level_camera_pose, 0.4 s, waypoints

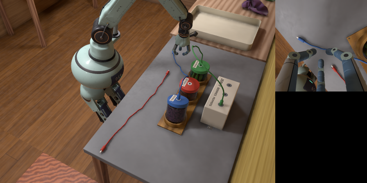R 268 1012 1340, 1 98 21, -6 21 -98, 30, tips 0 -23 146, 20 12 147, -20 11 146. Base. Camera 1106, 0 71 70, 100 0 0
R567753585501598521494521402030t500500500i500500500m500500500 B500500500

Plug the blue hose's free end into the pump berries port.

R566755597503587549495549413030i500499500
